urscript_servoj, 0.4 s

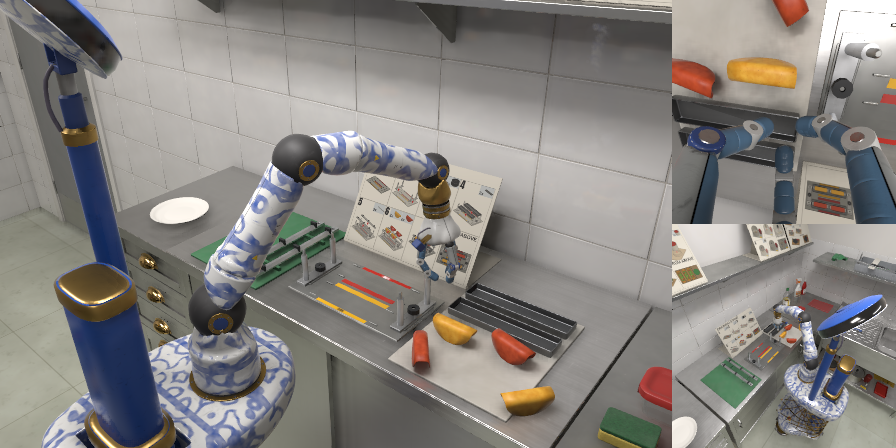R joints 31 27 13 87 -16 63 -78, 525 -224 1048, 2 -16 -99, 42 90 -14, 24, tips 0 -20 146, 18 11 147, -17 10 146. Torso joints 549. Base. Camera -490 -858 1816, 64 61 -47, 67 -74 -4
servoj([0.5486, 0.4744, 0.2349, 1.5232, -0.2872, 1.0936, -1.3617])
rq_move(211)
set_thumb([0.000, -0.020, 0.146])
set_index([0.018, 0.011, 0.147])
set_middle([-0.017, 0.010, 0.146])
set_torso([0.549])
set_base([0.000, 0.000, 0.0000])

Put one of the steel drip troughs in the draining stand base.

servoj([0.6157, 0.5177, 0.1593, 1.5416, -0.1454, 0.8783, -1.0695])
rq_move(243)
set_thumb([0.000, -0.010, 0.144])
set_index([0.008, 0.004, 0.143])
set_middle([-0.007, 0.004, 0.143])
set_base([0.000, 0.000, 0.0001])
